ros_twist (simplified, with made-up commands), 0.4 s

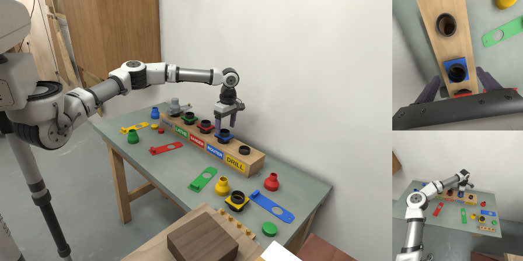R 865 146 141, 1 0 -100, -92 -40 -1, 85. Base. Camera 415 -662 640, 32 81 -49, 94 -35 3

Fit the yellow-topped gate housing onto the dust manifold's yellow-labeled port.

twist: {linear: {x: -0.059, y: -0.197, z: 0.010}, angular: {x: 0.00, y: 0.00, z: 0.03}}
gripper: {position: 0.088}
cmd_vel: {linear: {x: 0.000, y: 0.000}, angular: {z: 0.000}}
